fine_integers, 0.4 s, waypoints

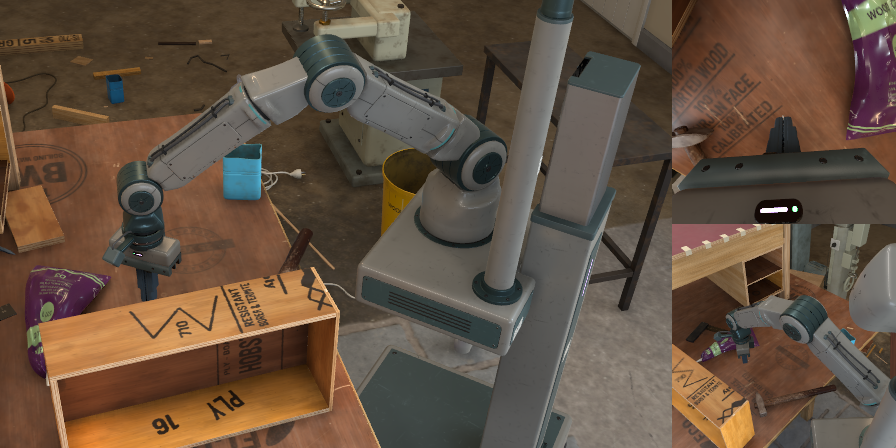R 454 461 61, 0 0 -100, 99 16 0, 0. Camera -342 1425 1137, 34 -73 -59, -89 -46 6
45368,46078,6121,-20366,-23878,34,47

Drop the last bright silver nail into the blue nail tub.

48029,31021,10865,-20402,-23914,120,45
